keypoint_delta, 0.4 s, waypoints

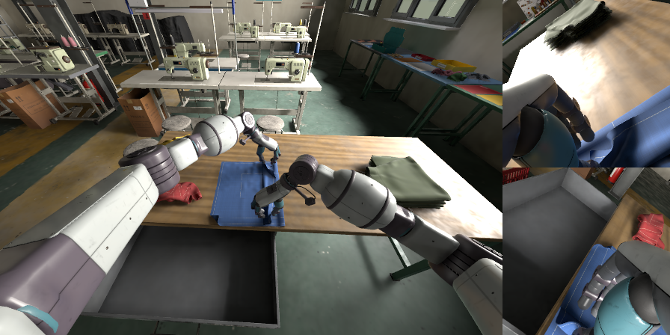R 68 612 352, 6 100 0, -100 6 -4, 25, tips 22 35 153, 30 81 155, 6 81 155. L 90 612 662, 6 100 0, -100 6 3, 25, tips 21 -35 153, 30 -81 154, 6 -81 154. Base. Head 0 45. Camera 1471, 0 71 71, 100 0 0

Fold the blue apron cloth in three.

R544497545566475494562502500t500499500i500500500m500500499 L517499451579498499581465502t500500500i500499500m499500500 B500500500
